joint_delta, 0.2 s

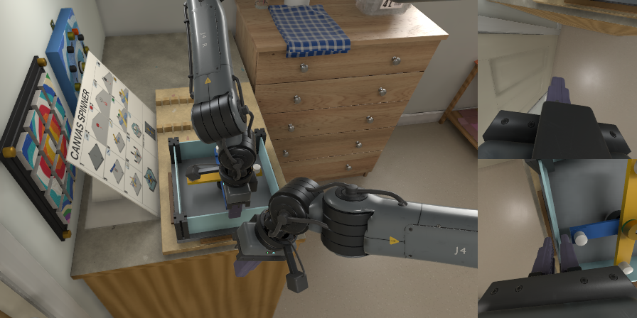R joints 54 -10 -118 68 -58 -25 -10, 277 86 915, 1 0 -100, 0 -100 0, 16. L joints -26 40 -26 115 -7 -56 -37, 293 251 965, 37 -1 -93, -93 0 -37, 0. Torso joints 785. Base. Camera 373 506 1572, -16 -65 -74, -98 19 4

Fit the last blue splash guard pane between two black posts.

R529516530567450490544513 L500500500500500500500540 B500500500
